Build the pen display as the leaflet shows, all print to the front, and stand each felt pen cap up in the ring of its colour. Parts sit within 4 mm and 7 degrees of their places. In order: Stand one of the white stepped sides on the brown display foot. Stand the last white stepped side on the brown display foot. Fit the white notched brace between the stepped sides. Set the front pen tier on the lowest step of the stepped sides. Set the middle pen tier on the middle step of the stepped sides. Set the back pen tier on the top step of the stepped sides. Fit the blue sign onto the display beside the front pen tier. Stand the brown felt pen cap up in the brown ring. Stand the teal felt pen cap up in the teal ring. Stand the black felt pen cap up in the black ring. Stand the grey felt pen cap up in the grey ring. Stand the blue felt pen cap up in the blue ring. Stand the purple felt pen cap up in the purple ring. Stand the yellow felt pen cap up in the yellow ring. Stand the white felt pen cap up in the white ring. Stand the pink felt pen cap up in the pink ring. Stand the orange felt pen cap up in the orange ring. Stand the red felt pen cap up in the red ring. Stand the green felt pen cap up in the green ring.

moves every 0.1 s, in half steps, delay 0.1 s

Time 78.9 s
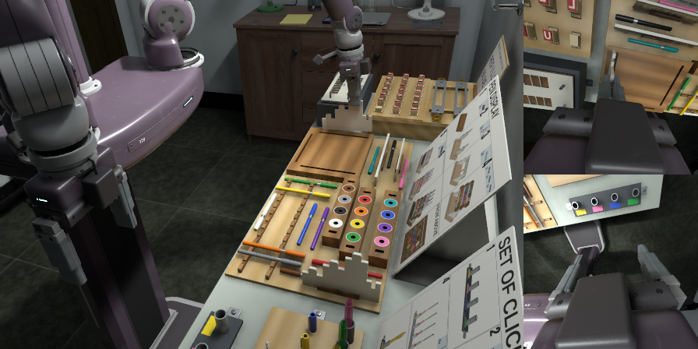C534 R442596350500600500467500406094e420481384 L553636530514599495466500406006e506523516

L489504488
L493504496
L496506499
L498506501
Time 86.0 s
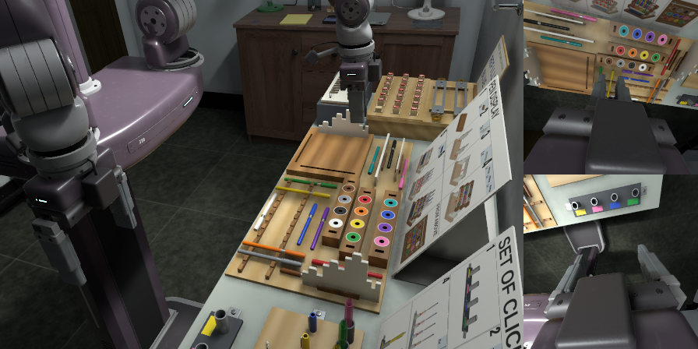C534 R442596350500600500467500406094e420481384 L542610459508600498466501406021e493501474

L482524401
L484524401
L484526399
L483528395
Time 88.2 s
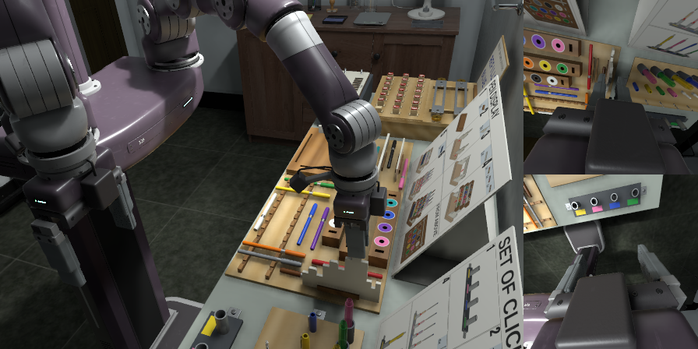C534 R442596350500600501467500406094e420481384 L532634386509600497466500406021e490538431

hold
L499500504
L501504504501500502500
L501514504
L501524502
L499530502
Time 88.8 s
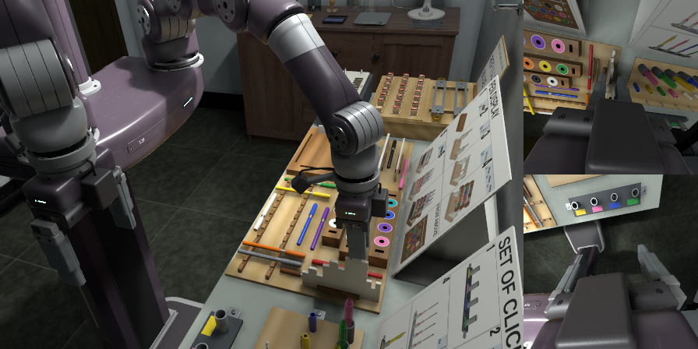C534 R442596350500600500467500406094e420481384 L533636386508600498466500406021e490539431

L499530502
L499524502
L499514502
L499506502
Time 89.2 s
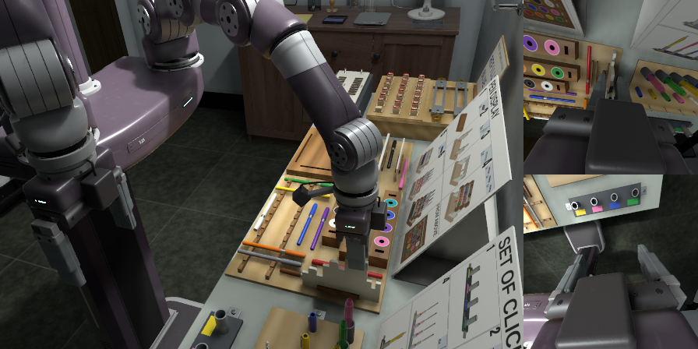C534 R442596350500600500467500406094e420481384 L533642386508600498466500406021e491545430

hold
hold
L499498502500502500480
hold
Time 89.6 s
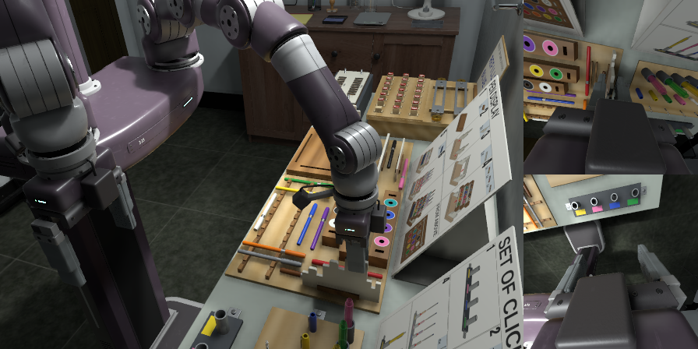C534 R442596350500600500467500406094e420481384 L533643386508600497466500406021e491545430

hold
hold
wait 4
L499464504
L501434510
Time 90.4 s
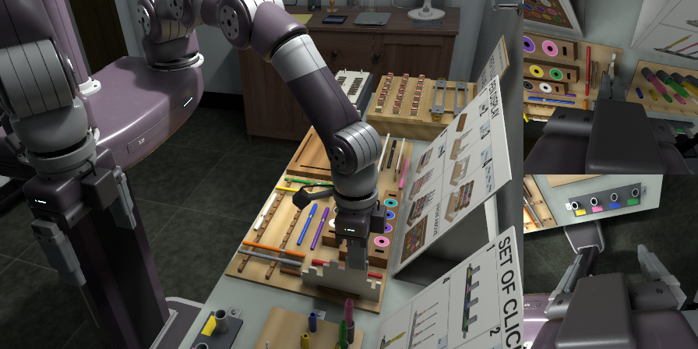C534 R442596350500600500467500406094e420481384 L533643386508600497465500406006e491545430

L513424540499500498500
L522436575
L523458602
L522478614502500499500
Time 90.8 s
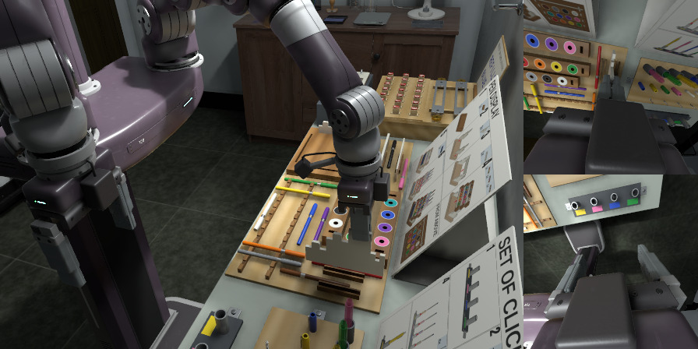C534 R442596350500600501467500406094e420481384 L535630393509600496465500406006e491531436

Re502502499 L516490618501498498500e519444555
L512494615
L507498614499500498500
L503500615
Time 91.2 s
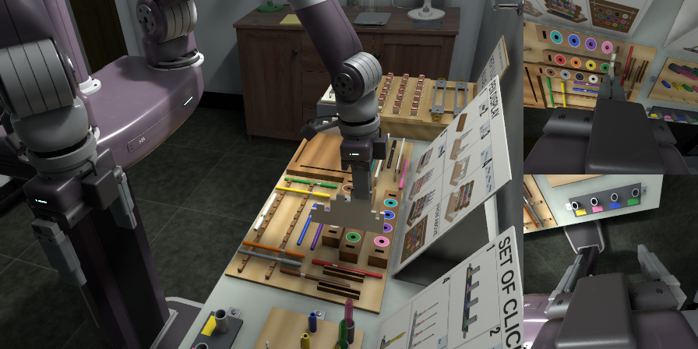C534 R442596350500600501467500406094e420481384 L538627414510599496466500406006e495519448

L503500613501500498500
L500502610501500498500
L499504606
L498506604501500498500
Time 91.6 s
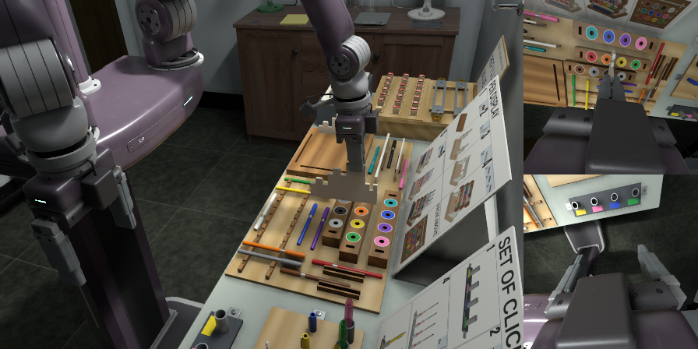C534 R442596350500600501467500406094e420481384 L539628440511599496465500406006e497513460

L497506600
L495506599499498498500
L494506595
L493508593501500498500
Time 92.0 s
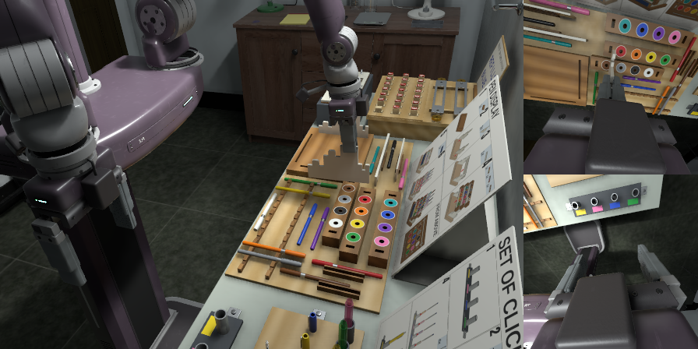C534 R442596350500600501467500406094e420481384 L539629458512599495465500406006e499510472

L490510589
L491512583
L493520568
L494526547
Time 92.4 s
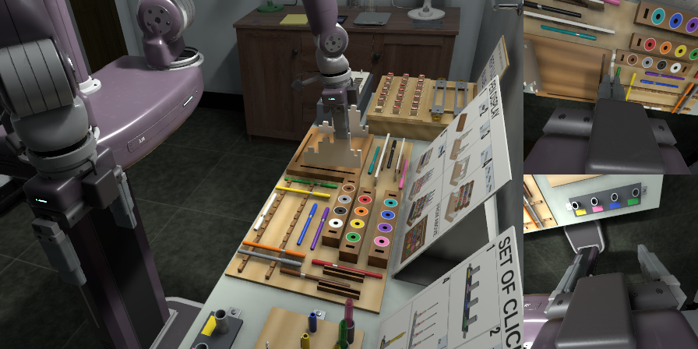C534 R442596350500600500467500406094e420481384 L537631479513599495465500406006e500511484

L494518526
hold
hold
hold
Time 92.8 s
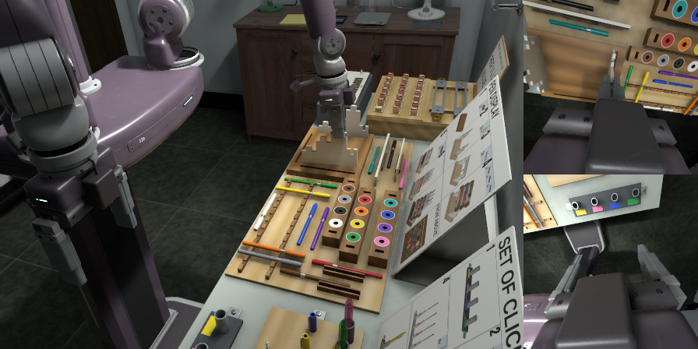C534 R442596350500600500467500406094e420481384 L536635485513599496465500406006e502513488

hold
hold
L497502495
L495506487
L495508489
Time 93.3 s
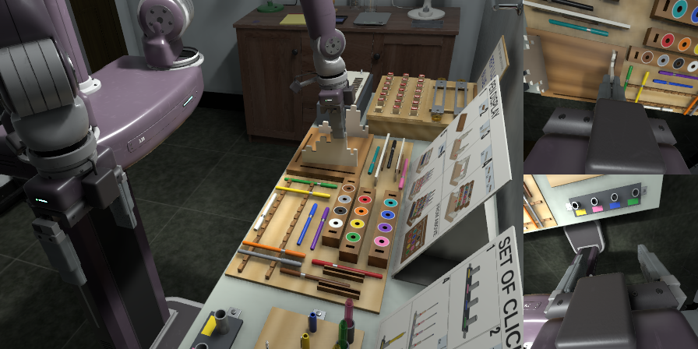C534 R442596350500600500467500406094e420481384 L536635485513599496466501406006e502514488

L497508497
L498508501
L498506501
L498504501498500499500
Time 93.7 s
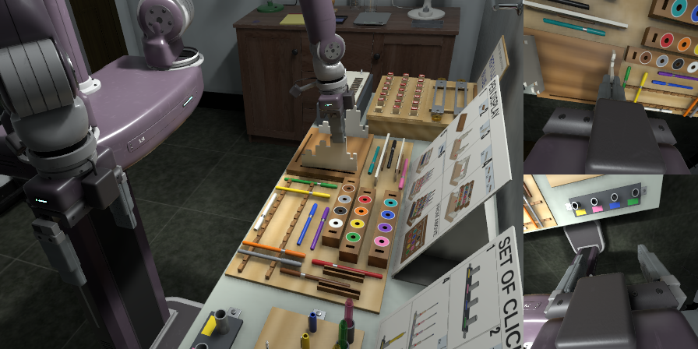C534 R442596350500600500467500406094e420481384 L536637484513599496466501406006e503515487

hold
hold
hold
L499500498
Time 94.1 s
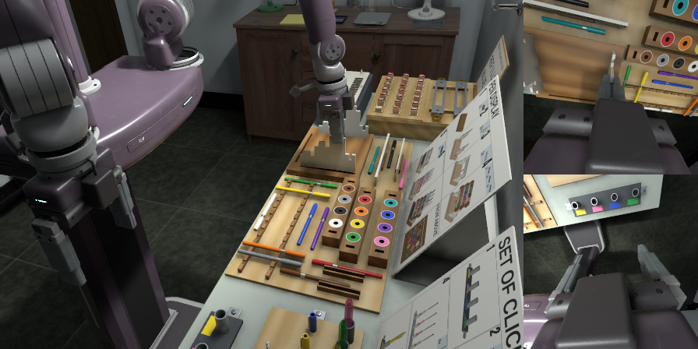C534 R442596350500600500467500406094e420481384 L535638484513599495466500406006e502516487

L498500494
L496500493
L497500495
L496502499
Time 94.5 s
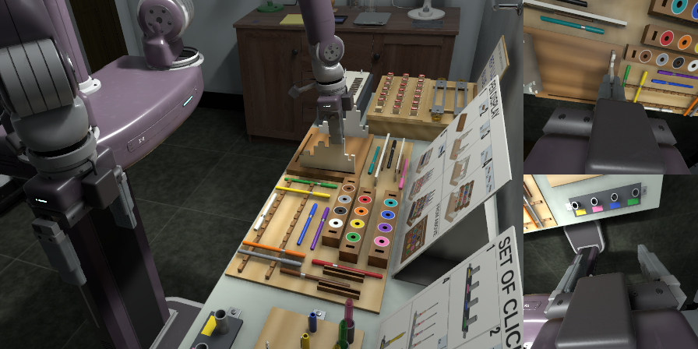C534 R442596350500600500467500406094e420481384 L535638483513599495465500406006e502516486

L495502503500498500500
L497506503501500504500
L499510502502500508500
L499510502
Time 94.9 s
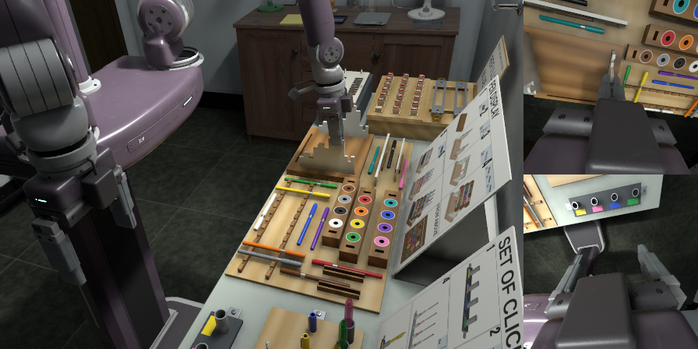C534 R442596350500600500467500406094e420481384 L535639483512599496466500406006e503516486

hold
hold
hold
L498504501501500504500
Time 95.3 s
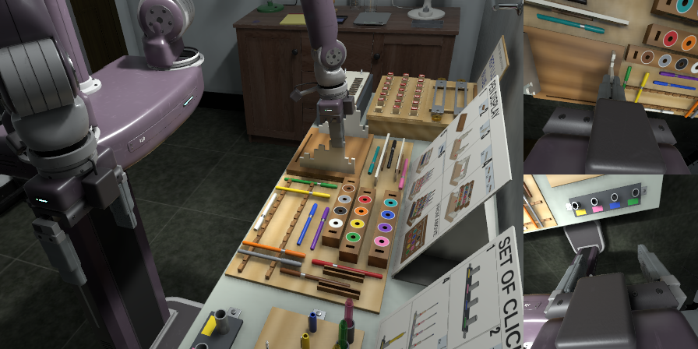C534 R442596350500600500467500406094e420481384 L535640483511599496466500406006e504517486

L500510500502500508500
L500510500
L498506501
hold
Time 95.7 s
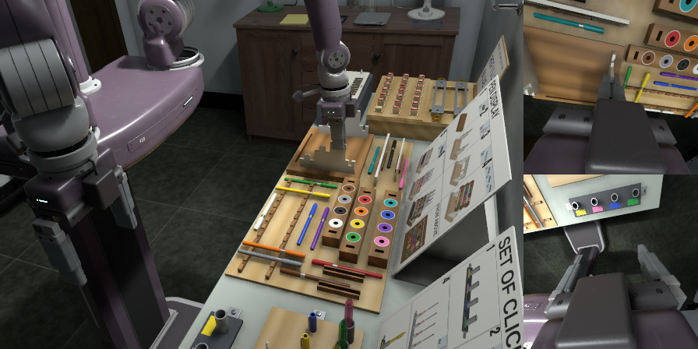C534 R442596350499600500467500406094e420481384 L536642483508600497466500406006e507519486

hold
hold
L499502502501500502510
hold
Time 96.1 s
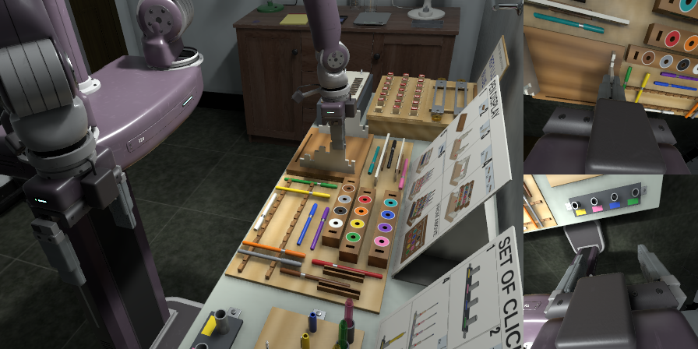C534 R442596350500600500467500406094e420481384 L535642483509600497466500406010e507519486

hold
L498498501
hold
hold
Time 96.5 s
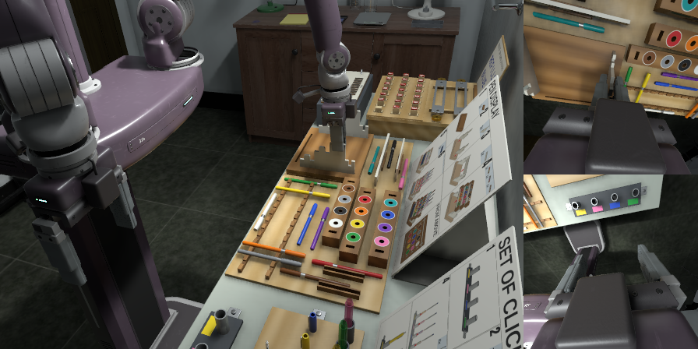C534 R442596350500600500467500406094e420481384 L536642483508600497466500406016e507519486

hold
hold
hold
L496498499
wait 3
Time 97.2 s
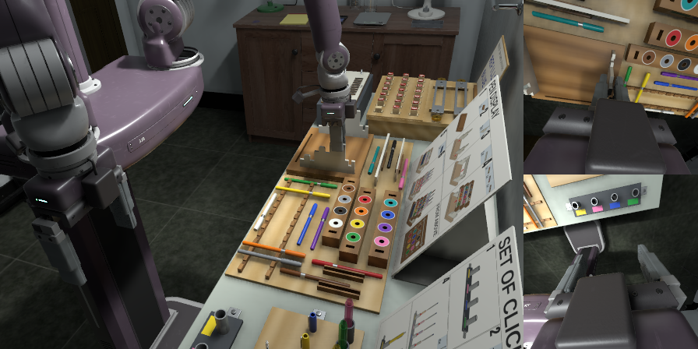C534 R442596350500600500467500406094e420481384 L535642483508600497466500406016e507519485

L499470502
L500438500500506500500
L509426487502530499500
L524436479506556500503
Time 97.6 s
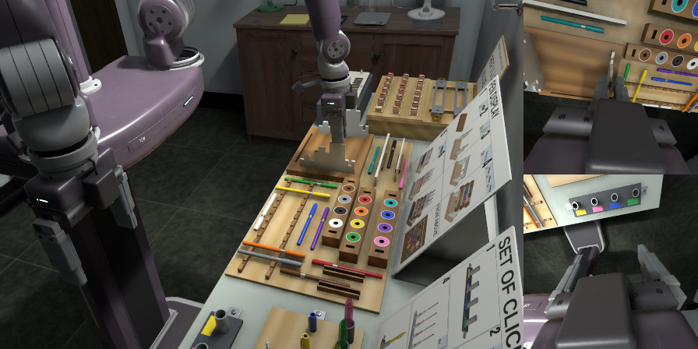C534 R442596350499600500467500406094e420481384 L536634483508600497462500407016e504514486

L551476491507576502500
L575518511507584502500
L581542534507584502500
L575548549507582502500
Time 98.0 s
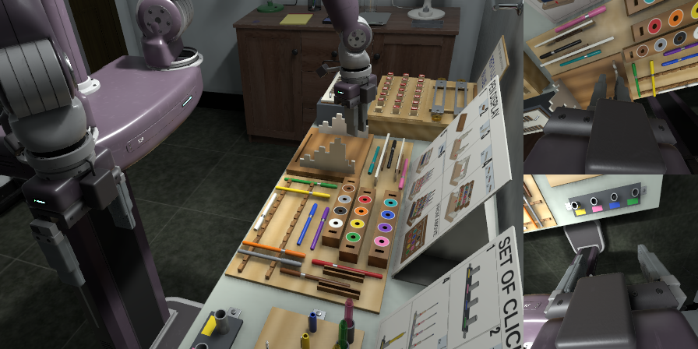C534 R442596350500600500467500406094e420481384 L548632482505600498419503442019e505514485

L567552557504582501500
L561552560504582501500
L555552560504582501500
L547554554502576501500
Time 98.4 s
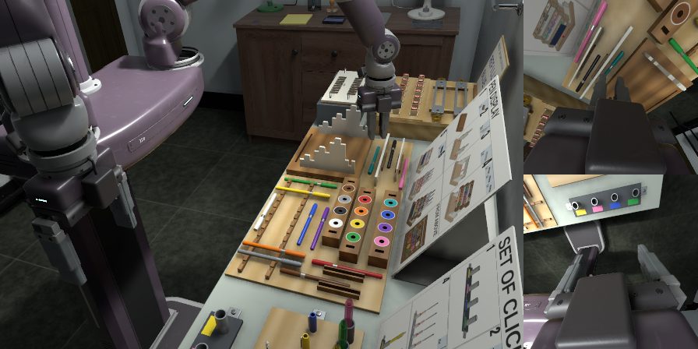C534 R442596350500600500467500406094e420481384 L562643494501600499400501498019e515530491

L531556539502556499500
L516550521502534499500
L504530509501516498500
hold
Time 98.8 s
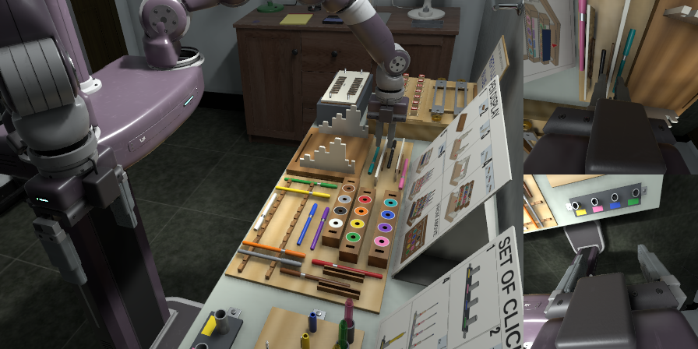C534 R442596350500600500467500406094e420481384 L568653501499600500405499533019e519546496

hold
hold
hold
L498514501
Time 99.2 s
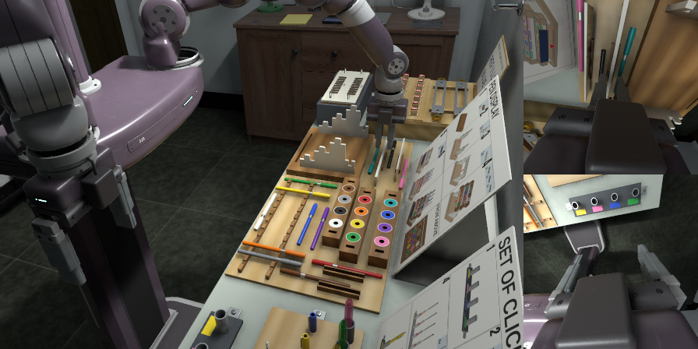C534 R442596350500600500467500406094e420481384 L568654501500600500406500535019e519547496

L498530501
L498530501
L500518500500500500500
L500510500
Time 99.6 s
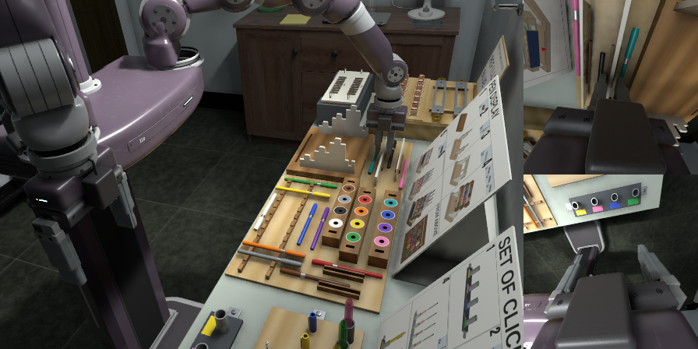C534 R442596350500600500467500406094e420481384 L568659501500600500406500535019e519551496

L498504499
hold
L498498501
hold
L498498501500500500482
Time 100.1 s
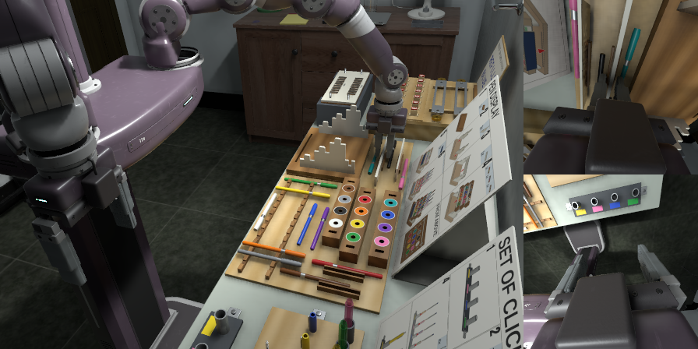C534 R442596350500600500467500406094e420481384 L568661501500600500406500535019e520553496

hold
hold
hold
hold
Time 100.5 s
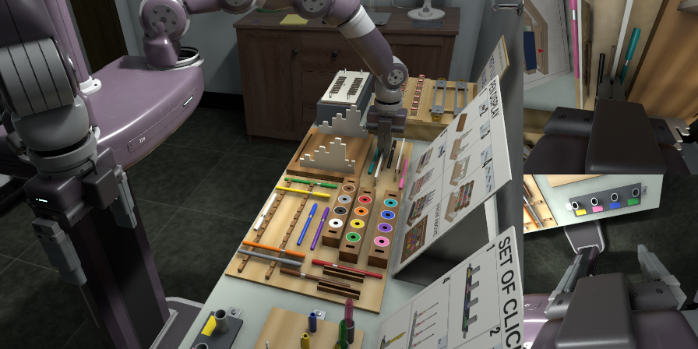C534 R442596350500600500467500406094e420481384 L568661501500600500406500535005e520553496

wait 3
L498472501
L496446501499500498500
L479434506494500485500
L456436512487500473500
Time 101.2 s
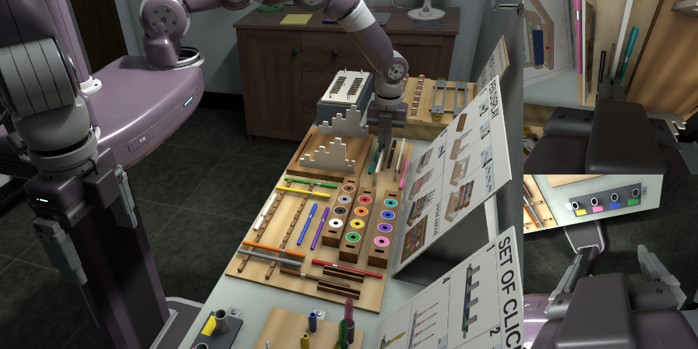C534 R442596350499600500467500406094e420481384 L568655502501600500406501535005e519547496

Re502502499 L441444520486500471500e461400533
L438460524491500475500e461430533
L448482524496500485500
L463500518
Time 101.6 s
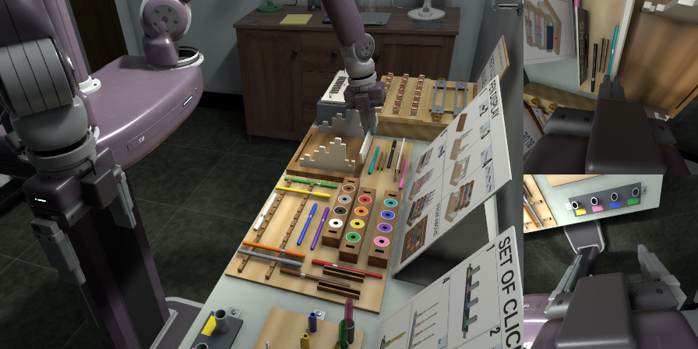C534 R441596350500600500467500406094e420482384 L557644505521598492408522534005e511528502

L482504509
hold
hold
L498498499
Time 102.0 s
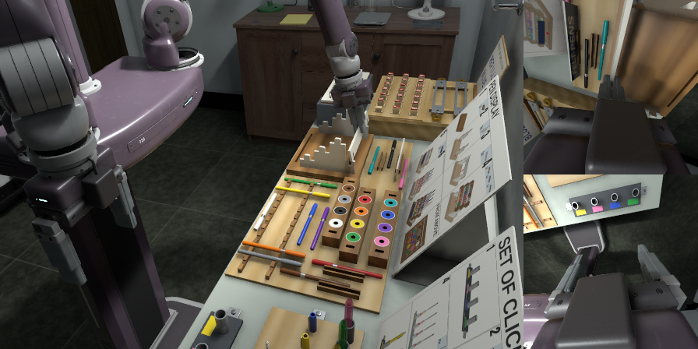C534 R442596350500600500467500406094e420482385 L553645507523597492409524534005e508527504

hold
hold
hold
L498504501500498500500
L496510501501498502500
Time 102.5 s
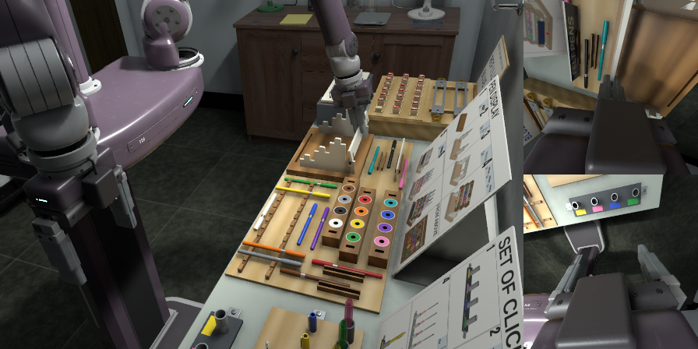C534 R442596350500600500467500406094e420482385 L553645507523597492409524534005e508527504

Re500498500 L496510499e498514499
L498508499e495512497
Re500498500 L498506501e494512500
L498504501
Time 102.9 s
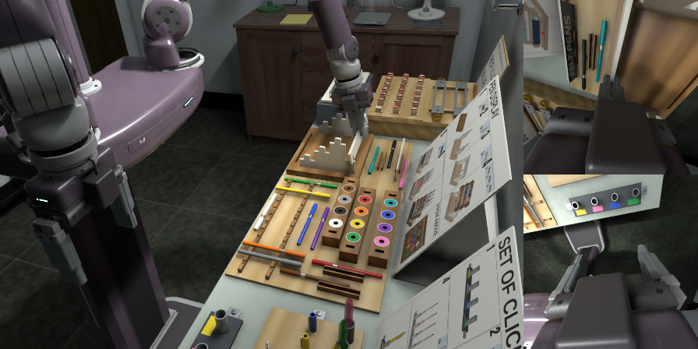C534 R442596350499600500467500406094e420482384 L552647507522597492409523533005e508529504

L498502501
hold
hold
hold
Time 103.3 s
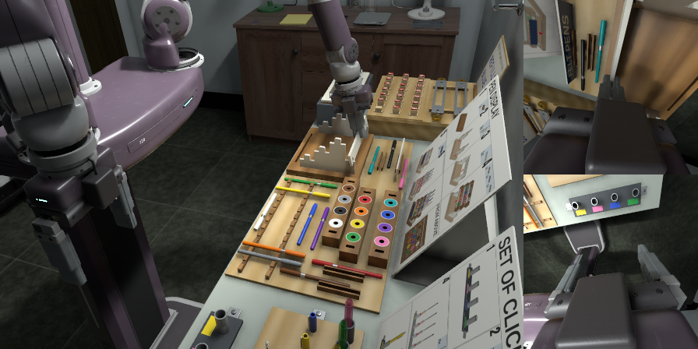C534 R442596350500600500467500406094e420482384 L552648507522597492409523533005e508530504

L498502501
L498508501
L498512501
L498510501
L496506501
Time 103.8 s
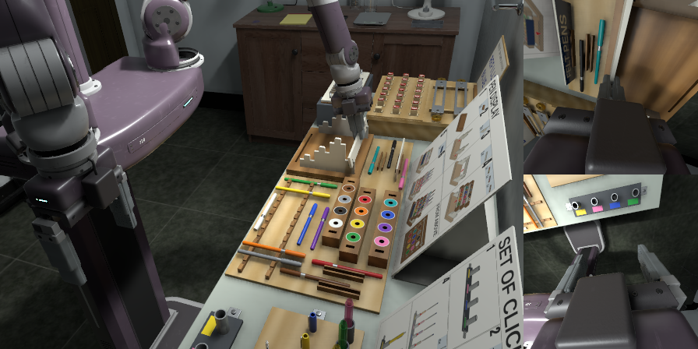C534 R442596350500600500467500406094e420482384 L552650507522597492409523533005e508532504

L492502502
L490504503501500502500e496504501
Re501500496 L492504502502500508500e508502498
L496504499505500517500
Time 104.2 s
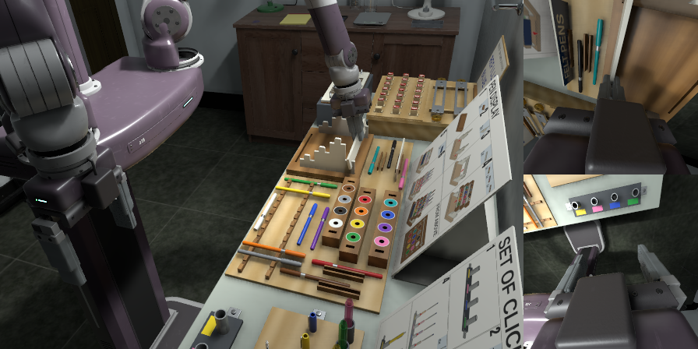C534 R442596350500600500467500406094e420482385 L552651507522597492409523533005e507533504

L496506499509500527500
L496504501509500518500
hold
hold
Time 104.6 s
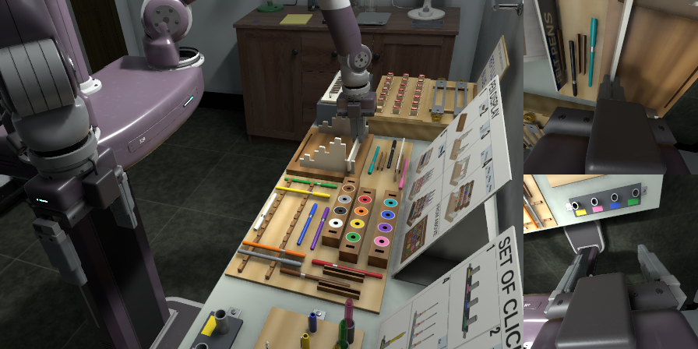C534 R442596350500600500467500406094e420481384 L552652507508600496406509534005e513534502

hold
hold
L498504499503500510500
L498508499507500517500
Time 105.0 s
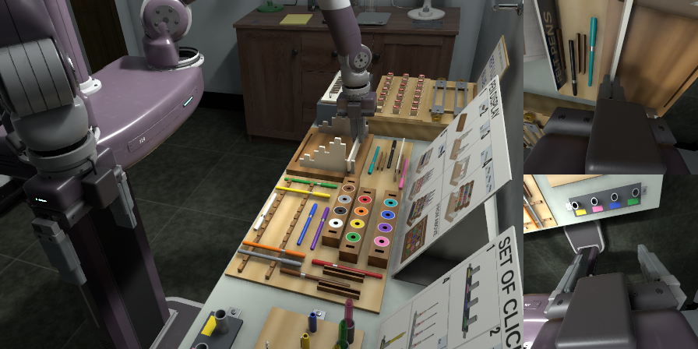C534 R442596350500600500467500406094e420481384 L552652507508600497406509534005e513534502

L498510501505500511500
L498508501501500504500
L498504501
L498502501500500500500
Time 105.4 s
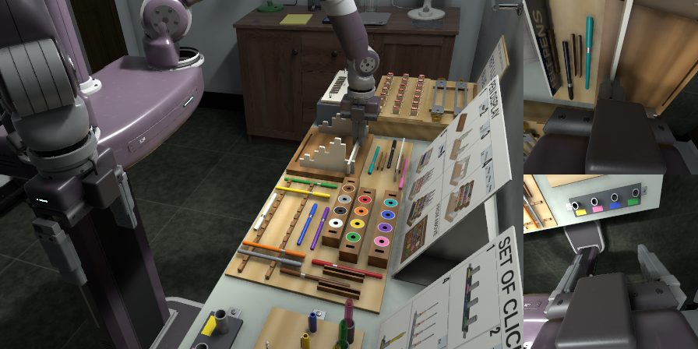C534 R442596350500600500467500406094e420481384 L552654507500600500406500534005e515537501

hold
hold
L498502501500500500510
L498502501500500500509
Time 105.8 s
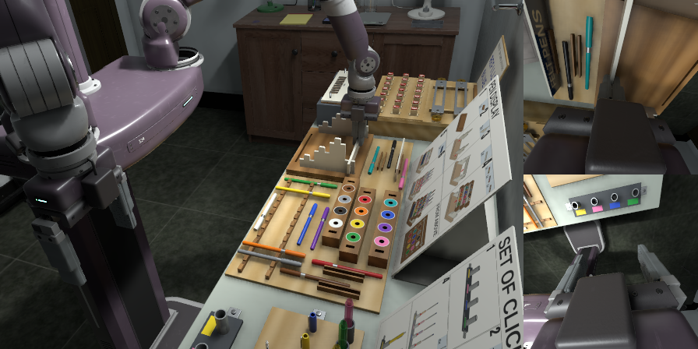C534 R442596350500600500467500406094e420481384 L552654507500600500406499534005e515538501

hold
hold
hold
hold
hold
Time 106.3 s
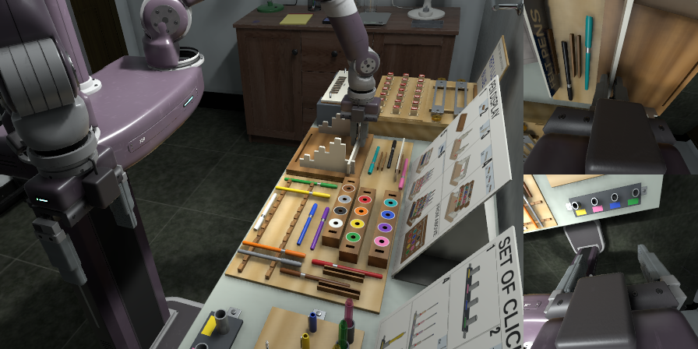C534 R442596350500600500467500406094e420481384 L552655507499600500406499534014e515538501

hold
L499468496
L500438485500500500536
L505432457
L508446428
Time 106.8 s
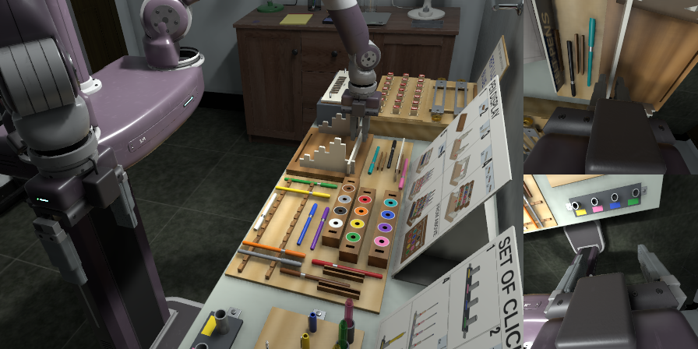C534 R442596350499600500467500406094e420481384 L552648506500600500406500534034e514533500

L509460409
L508470403
L503480402
L497488402
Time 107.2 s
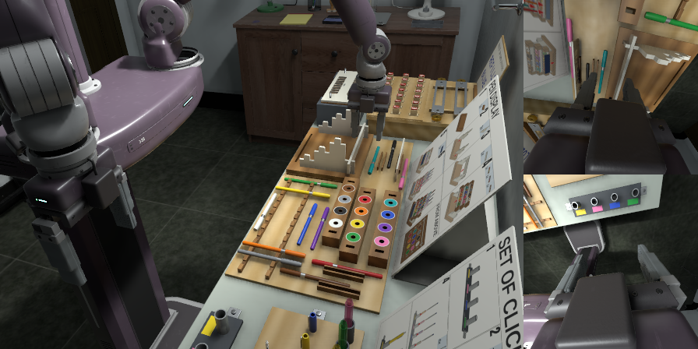C534 R442596350499600500467500406094e420481384 L554640489500600501406499534050e512526488

L485504403
L471520413
L451544449
L439562489
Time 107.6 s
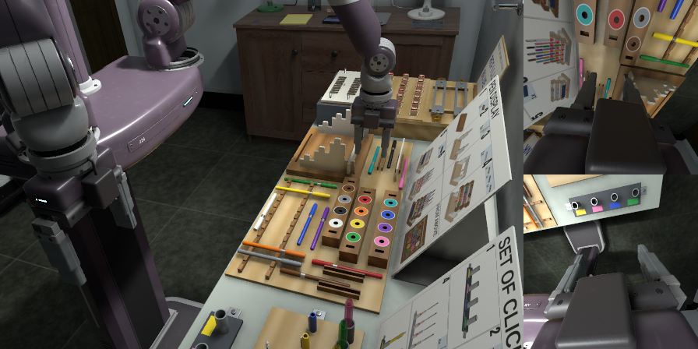C534 R442596350500600500467500406094e420481384 L552640469500600501406499534050e511527476

L450564513
L468552519
L485528512
L495508505
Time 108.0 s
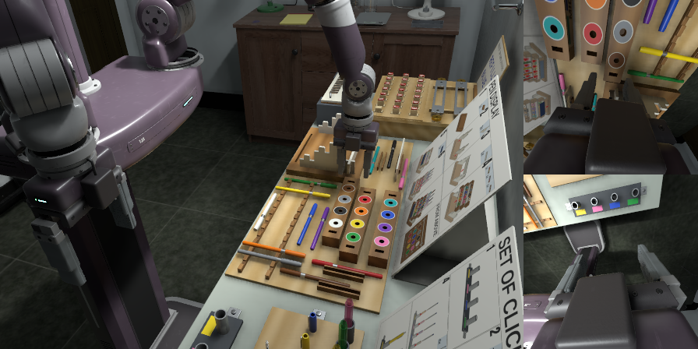C534 R442596350500600500467500406094e420481384 L543651468499600501406499534050e512533474

hold
hold
hold
hold
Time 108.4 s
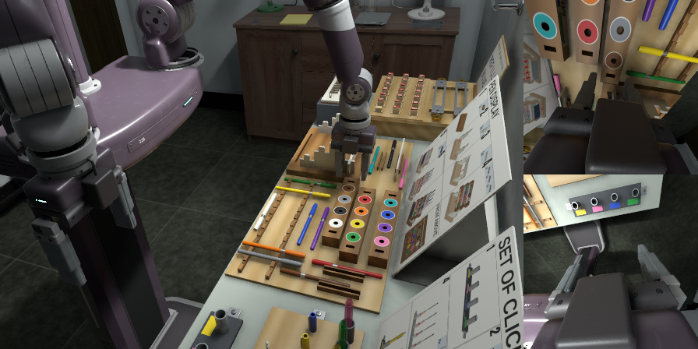C534 R442596350500600500467500406094e420481384 L542654469499600500406499534050e512534474

L500514500
L500528500
L500528500
L498518501499500498500
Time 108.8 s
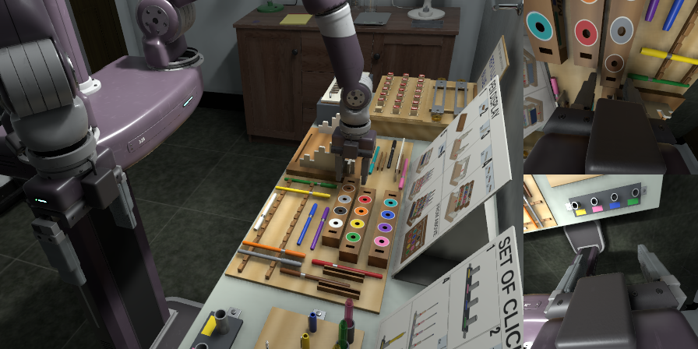C534 R442596350500600500467500406094e420481384 L542658469499600500406499534050e513536474

L498508501
L496504501
L498502501
hold
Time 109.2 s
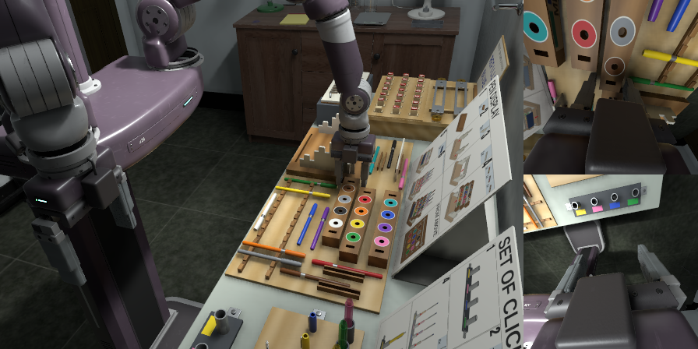C534 R442596350500600500467500406094e420481384 L542660469500600500406500534050e513539474

hold
L498498501500500500460
L498498501500500500460
L498498501500500500464
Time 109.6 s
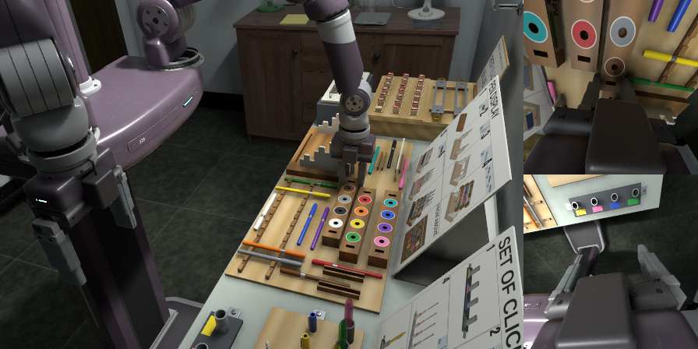C534 R442596350500600500467500406094e420481384 L542660469500600500406500534036e513539474

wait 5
L497498503
L493498504
L491498504
L489498505
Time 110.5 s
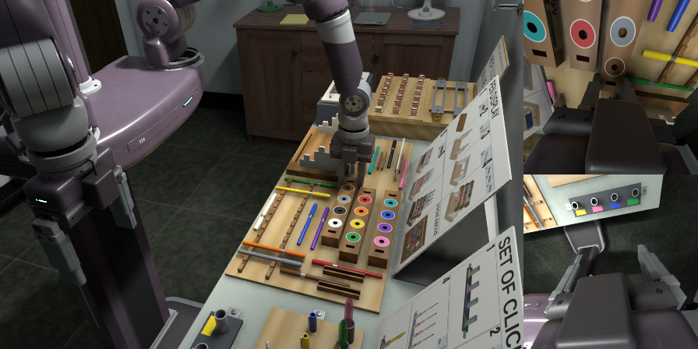C534 R442596350500600500467500406094e420481384 L541660469500600501406500534036e513539474

L491498504
L492498502
hold
L498498501498500501510
